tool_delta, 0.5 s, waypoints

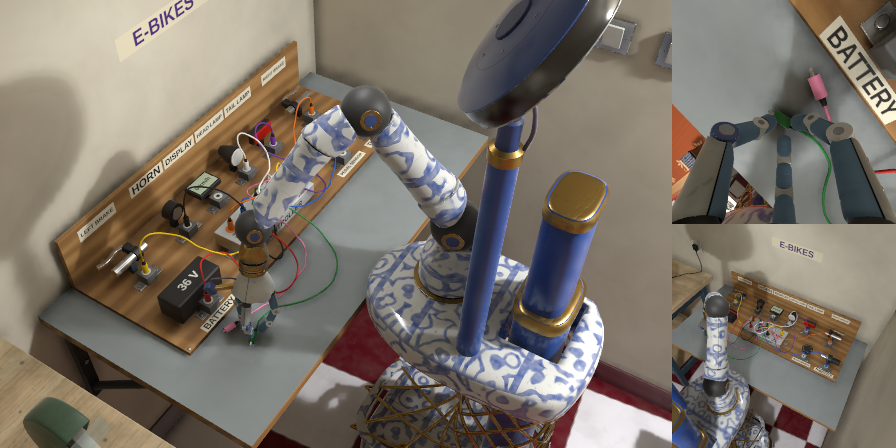R -195 1354 997, -7 96 -26, 24 27 93, 20, tips 0 -18 147, 15 9 146, -16 9 147. Base. Camera 1387, -1 72 69, 100 1 0

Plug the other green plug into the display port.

R500503513500499498499t500500499i500500501m500500500 B500500500
